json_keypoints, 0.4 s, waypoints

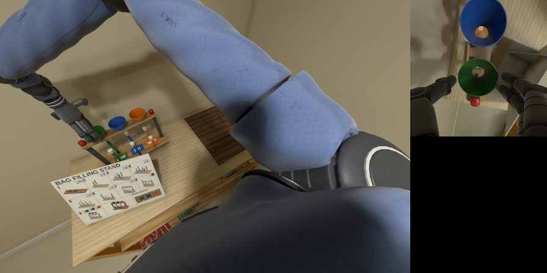R 793 222 330, -1 -6 -100, -99 -15 2, 93, tips 0 -59 176, 15 57 178, -15 56 178. Base. Head -31 53. Camera 123 -39 867, 51 -31 -80, -52 -85 0
{"arm": {"points": [793.3, 229.1, 450.0, 848.6, 230.2, 329.3, 736.6, 212.8, 331.1], "thumb": [0.0, -59.1, 176.3], "index": [15.2, 57.2, 178.3], "middle": [-15.2, 56.2, 178.1]}, "base": [0.0, 0.0, 0.000], "head": [-0.548, 0.923]}

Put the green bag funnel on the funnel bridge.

{"arm": {"points": [737.9, 169.4, 486.6, 796.4, 171.0, 365.9, 677.9, 152.6, 367.8], "thumb": [0.0, -61.9, 176.2], "index": [15.2, 60.6, 178.3], "middle": [-15.2, 61.0, 177.9]}}
